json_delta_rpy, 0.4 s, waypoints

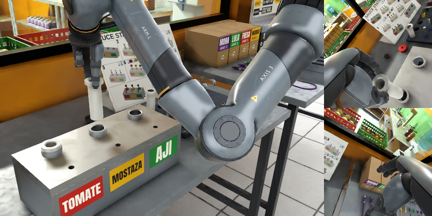R 432 -396 466, -1 0 -100, 90 -43 -1, 96, tips 17 -13 122, 29 106 123, 6 107 125, -18 107 121. L 481 403 272, 0 0 -100, -80 60 0, 37, tips 17 -19 123, 26 -72 124, 6 -72 125, -13 -42 57. Base. Camera -67 907 543, 51 -74 -43, -82 -58 3

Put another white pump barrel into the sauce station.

{"right": {"position": {"x": -0.2, "y": 0.0, "z": 0.1}, "ring": {"ring_x": 0.0, "ring_y": -0.1, "ring_z": 0.0}}, "left": {"position": {"x": -0.2, "y": -1.5, "z": -60.9}, "rotation": {"roll": 0.9, "pitch": -0.6, "yaw": -0.5}, "grip": 0.23, "thumb": {"thumb_x": 1.0, "thumb_y": -15.3, "thumb_z": -3.0}, "index": {"index_x": 0.0, "index_y": 6.2, "index_z": -1.1}, "middle": {"middle_x": 0.0, "middle_y": 8.2, "middle_z": -2.4}, "ring": {"ring_x": 0.2, "ring_y": 0.2, "ring_z": 0.7}}}
